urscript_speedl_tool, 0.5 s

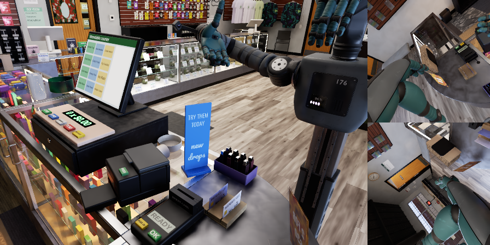R 97 41 689, 28 -58 -77, -12 77 -62, 96, tips 15 -37 107, 21 130 107, 4 130 108, -13 131 104, -31 125 83. L 322 56 596, 0 100 0, 69 0 73, 96, tips 15 12 123, 21 -106 124, 4 -106 125, -13 -107 122, -28 -104 102. Camera 517, 1 42 91, 100 -2 0

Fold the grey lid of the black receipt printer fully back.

speedl(in_tool([0.333, 0.078, -0.167, 0.94, 2.18, 1.42]), a=5) # right
rq_move(0) # right
set_thumb([0.000, 0.000, 0.000]) # right
set_index([0.000, 0.000, 0.000]) # right
set_middle([0.000, 0.000, 0.000]) # right
set_ring([0.000, 0.000, 0.000]) # right
set_little([0.000, 0.000, 0.000]) # right
speedl(in_tool([0.000, 0.000, 0.000, 0.00, 0.00, 0.00]), a=5) # left
rq_move(0) # left
set_thumb([0.000, 0.000, 0.000]) # left
set_index([0.000, 0.000, 0.000]) # left
set_middle([0.000, 0.000, 0.000]) # left
set_ring([0.000, 0.000, 0.000]) # left
set_little([0.000, 0.000, 0.000]) # left
